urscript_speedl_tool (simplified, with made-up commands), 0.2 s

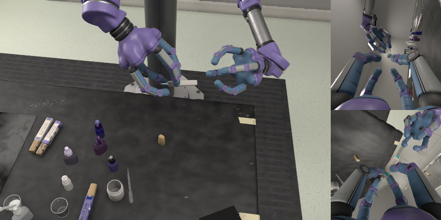R 12 681 658, 63 74 -21, 60 -65 -46, 18, tips 0 -21 180, 30 0 179, -1 16 181, -34 0 179. L 161 737 751, -82 -32 -47, -55 67 50, 45, tips 0 32 179, 31 0 179, 0 -32 179, -32 0 179. Camera 894, 0 78 63, 100 0 0

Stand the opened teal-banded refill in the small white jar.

right: speedl(in_tool([-0.158, 0.003, -0.022, 0.34, -0.45, -0.33]), a=5)
right: rq_move(250)
right: set_thumb([0.000, 0.000, 0.000])
right: set_index([0.000, 0.000, 0.000])
right: set_middle([0.000, 0.000, 0.000])
right: set_ring([0.000, 0.000, 0.000])
left: speedl(in_tool([0.002, 0.000, -0.128, 0.00, 0.00, 0.00]), a=5)
left: rq_move(197)
left: set_thumb([0.000, 0.000, 0.000])
left: set_index([0.000, 0.000, 0.000])
left: set_middle([0.000, 0.000, 0.000])
left: set_ring([0.000, 0.000, 0.000])
